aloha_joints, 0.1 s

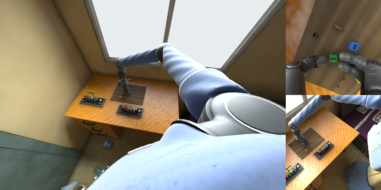R joints 76 28 -106 68 -65 -3 -32, 874 -231 786, 0 0 -100, -96 29 0, 29, tips 0 -26 159, 15 25 160, -15 25 160. Torso joints 858. Base. Head -30 53. Camera 124 -43 1666, 52 -30 -80, -50 -87 0
[1.334, 0.487, -1.853, 1.192, -1.130, -0.058, -0.557, 0.19, 0.000, -0.026, 0.159, 0.015, 0.025, 0.160, -0.015, 0.025, 0.160, 0.858, 0.000, 0.000, 0.000, -0.520, 0.920]

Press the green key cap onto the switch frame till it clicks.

[1.323, 0.483, -1.856, 1.180, -1.116, -0.063, -0.563, 0.19, 0.000, -0.026, 0.159, 0.015, 0.024, 0.160, -0.015, 0.024, 0.160, 0.858, 0.000, 0.000, 0.000, -0.519, 0.919]
